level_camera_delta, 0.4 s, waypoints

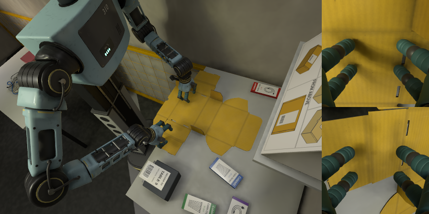R -161 796 362, 29 88 38, 48 -48 73, 48, tips 18 -32 131, 19 32 131, -19 32 131, -19 -32 131. L -37 836 599, 0 100 0, 54 0 84, 48, tips 19 32 131, 19 -32 131, -19 -32 131, -19 33 131. Base. Camera 854, -19 82 54, 98 22 0

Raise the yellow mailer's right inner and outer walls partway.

R423519496498500500499t500500500i500500500m500500500r500501500 L500506500500500500503t500500500i500497501m500501500r500499500 B500500500
